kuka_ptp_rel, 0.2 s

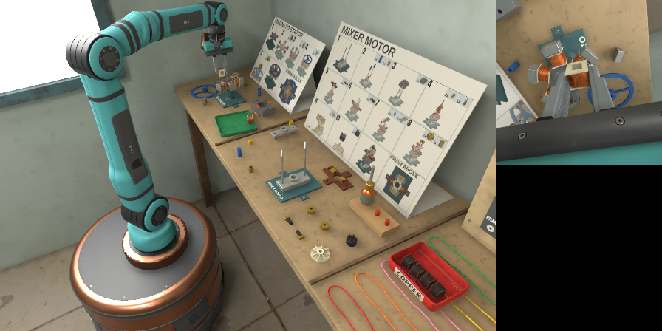R joints -60 -4 103 0 81 -50, 340 481 166, 0 0 -100, -94 -34 0, 25. Camera 545 -952 802, -7 78 -63, 100 3 -7

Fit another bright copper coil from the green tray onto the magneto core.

PTP_REL {A1 -3.21, A2 4.26, A3 -4.70, A4 -0.37, A5 0.68, A6 0.22}
GRIP(0.0)
